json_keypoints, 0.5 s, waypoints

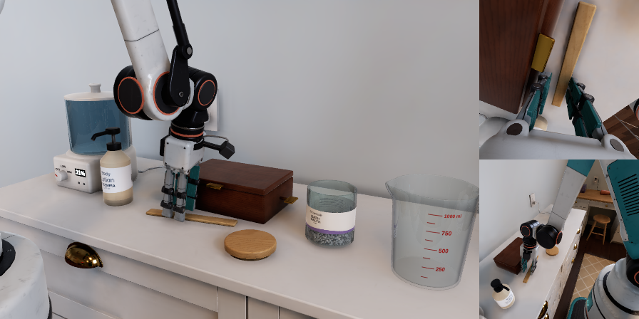R 508 39 28, 7 21 -97, -98 -18 -11, 38. Camera -145 -475 353, 84 48 -27, 49 -87 0
{"arm": {"points": [499.2, 13.6, 144.8, 535.8, 44.5, 31.0, 479.5, 34.1, 24.7]}}

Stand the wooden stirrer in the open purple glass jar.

{"arm": {"points": [498.2, 13.4, 165.5, 534.8, 44.3, 51.7, 478.5, 34.0, 45.4]}}
